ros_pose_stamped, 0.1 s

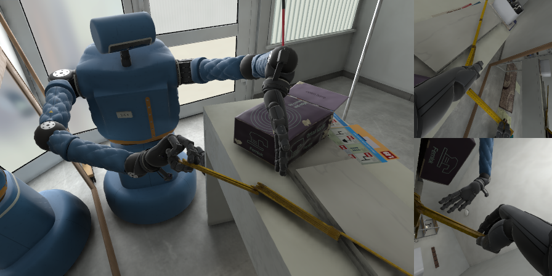R 823 135 862, 94 33 14, -31 57 76, 3, tips 16 35 123, 24 55 124, 6 54 124, -13 42 57. L 842 272 912, 23 -88 -41, -63 -45 63, 27, tips 58 -103 74, 33 -140 100, 6 -153 101, -22 -145 97. Camera 1303 61 1264, -80 19 -57, 25 97 -2
right_pose: {position: {x: 0.8232, y: 0.1352, z: 0.8619}, orientation: {x: 0.176, y: 0.633, z: 0.430, w: 0.620}}
right_gripper: {position: 0.0028}
right_thumb: {thumb_x: 0.0164, thumb_y: 0.0350, thumb_z: 0.1233}
right_index: {index_x: 0.0242, index_y: 0.0546, index_z: 0.1239}
right_middle: {middle_x: 0.0056, middle_y: 0.0540, middle_z: 0.1245}
right_ring: {ring_x: -0.0135, ring_y: 0.0418, ring_z: 0.0570}
left_pose: {position: {x: 0.8420, y: 0.2720, z: 0.9121}, orientation: {x: 0.806, y: -0.230, z: 0.277, w: 0.469}}
left_gripper: {position: 0.0268}
left_thumb: {thumb_x: 0.0575, thumb_y: -0.1030, thumb_z: 0.0742}
left_index: {index_x: 0.0329, index_y: -0.1398, index_z: 0.1003}
left_middle: {middle_x: 0.0056, middle_y: -0.1528, middle_z: 0.1010}
left_ring: {ring_x: -0.0219, ring_y: -0.1446, ring_z: 0.0967}

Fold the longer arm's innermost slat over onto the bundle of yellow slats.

right_pose: {position: {x: 0.8160, y: 0.1501, z: 0.8833}, orientation: {x: 0.126, y: 0.639, z: 0.391, w: 0.650}}
right_gripper: {position: 0.0000}
right_thumb: {thumb_x: 0.0209, thumb_y: 0.0668, thumb_z: 0.1086}
right_index: {index_x: 0.0232, index_y: 0.0400, index_z: 0.1174}
right_middle: {middle_x: 0.0056, middle_y: 0.0375, middle_z: 0.1155}
right_ring: {ring_x: -0.0132, ring_y: 0.0410, ring_z: 0.0575}
left_pose: {position: {x: 0.8419, y: 0.2719, z: 0.9122}, orientation: {x: 0.806, y: -0.230, z: 0.277, w: 0.469}}
left_gripper: {position: 0.0267}
left_thumb: {thumb_x: 0.0573, thumb_y: -0.1031, thumb_z: 0.0742}
left_index: {index_x: 0.0329, index_y: -0.1423, index_z: 0.0969}
left_middle: {middle_x: 0.0056, middle_y: -0.1535, middle_z: 0.1001}
left_ring: {ring_x: -0.0212, ring_y: -0.1441, ring_z: 0.0963}
